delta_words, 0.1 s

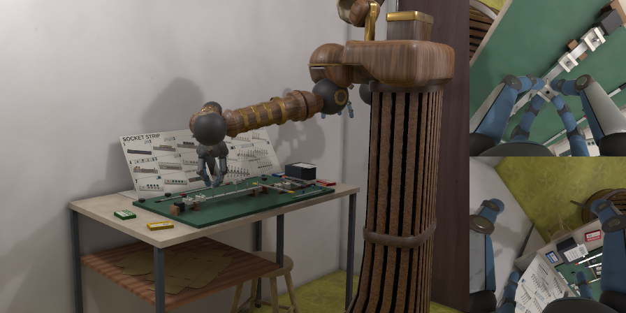R 516 255 2757, 0 100 0, -54 0 -84, 195, tips 0 -110 179, 109 0 179, 0 109 179, -109 0 179. L -89 460 2031, 0 100 0, -74 0 -67, 23, tips 0 21 178, 23 0 178, 0 -21 177, -23 0 178. Base. Camera 573, 0 17 98, 100 0 0

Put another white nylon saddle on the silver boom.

R right 0 tipaway 0 L right 1 down 5 close 15t500491495i483500492m500514493r517500492 B500500500
